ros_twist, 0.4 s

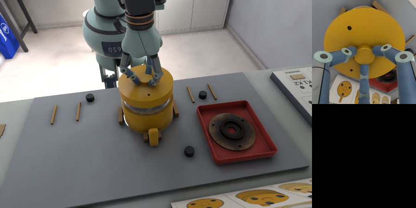R 469 82 169, 1 0 -100, -8 100 0, 32, tips 0 -23 146, 22 13 146, -19 12 146. Base. Camera 881 52 518, -66 9 -74, 16 99 -2

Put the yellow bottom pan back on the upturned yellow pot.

twist: {linear: {x: 0.000, y: 0.000, z: -0.018}, angular: {x: 0.00, y: 0.00, z: 0.00}}
gripper: {position: 0.017}
thumb: {thumb_x: 0.000, thumb_y: 0.000, thumb_z: 0.000}
index: {index_x: 0.000, index_y: 0.000, index_z: 0.000}
middle: {middle_x: 0.000, middle_y: 0.000, middle_z: 0.000}
cmd_vel: {linear: {x: 0.000, y: 0.000}, angular: {z: 0.000}}
